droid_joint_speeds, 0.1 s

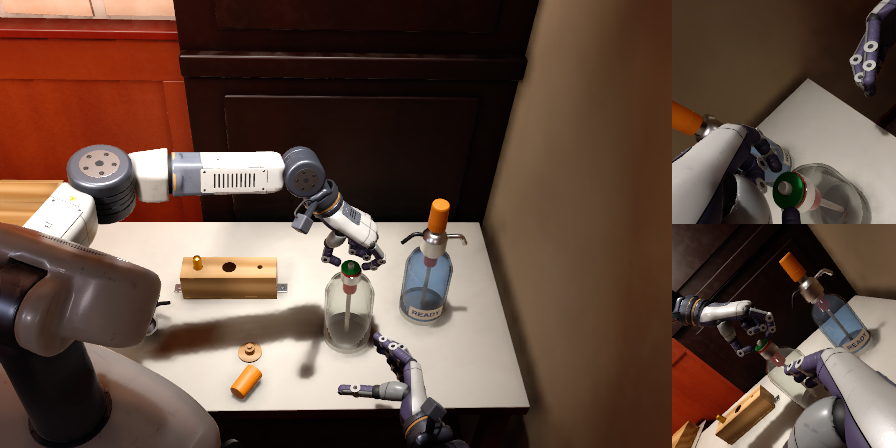R joints 46 79 -84 122 -113 -19 -101, 450 -168 950, 9 98 -17, 100 -9 0, 96, tips 15 -12 123, 21 106 124, 4 106 125, -13 107 122, -28 104 102. L joints 93 12 -99 65 111 -52 -25, 625 -63 965, -4 3 -100, -31 95 4, 24, tips 17 -20 107, 17 -72 108, 6 -45 63, -10 -43 56, -22 -41 51. Torso joints 676. Base. Camera -170 -382 1884, 66 30 -69, 44 -90 4

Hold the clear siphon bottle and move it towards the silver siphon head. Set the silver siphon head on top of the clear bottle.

[0.00, 0.00, 0.00, 0.00, 0.00, 0.00, 0.00, 0.00, 0.000, 0.000, 0.000, 0.000, 0.000, 0.000, 0.000, 0.000, 0.000, 0.000, 0.000, 0.000, 0.000, 0.000, 0.000, 0.00, 0.00, 0.00, 0.00, 0.00, 0.00, 0.00, 0.74, 0.000, 0.000, 0.000, 0.000, 0.000, 0.000, 0.000, 0.000, 0.000, -0.010, -0.017, 0.023, -0.001, -0.008, 0.022, 0.000, 0.000, 0.000, 0.00]
